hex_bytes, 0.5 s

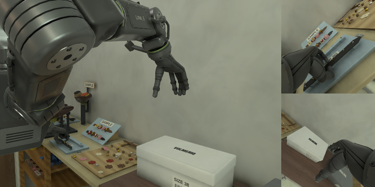R 78 75 614, 0 100 0, 73 0 68, 81, tips 13 -10 103, 18 89 104, 3 90 105, -11 90 102, -24 88 86. L -454 470 1236, 16 98 9, -78 19 -60, 6, tips 15 -25 90, 15 -51 92, 5 -37 56, -8 -35 50, -18 -34 45. Base. Camera 494, 0 13 99, 100 -2 0

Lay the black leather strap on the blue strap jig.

800800800800800800000800800800800800800800800800800800800800800800800800800800800800DBC7FF84480C7FA7A1816800800800800800800800800800800800800
